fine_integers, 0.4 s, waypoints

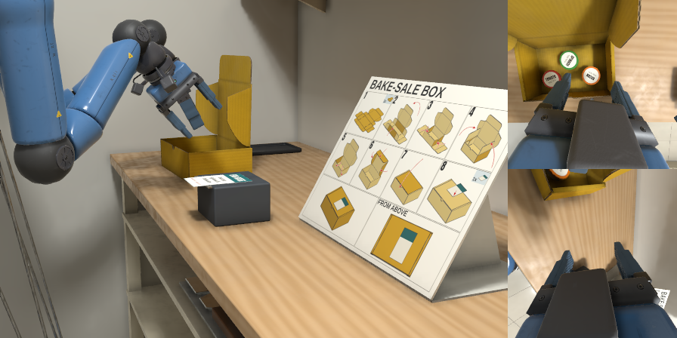R 463 -64 1031, 66 0 -75, 75 -13 65, 79. L 528 102 1007, 45 -9 -89, -36 -93 -9, 77. Base. Camera -134 -1301 1196, 50 84 -20, 86 -51 -1
46295,-6409,103128,19292,16986,7248,7926,52838,10239,100683,-29971,5849,-7375,7712,0,0,0

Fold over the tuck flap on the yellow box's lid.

49558,-5580,101596,23054,15852,6907,1049,55370,10189,103888,-27217,8959,-8285,8639,-55,-61,-1
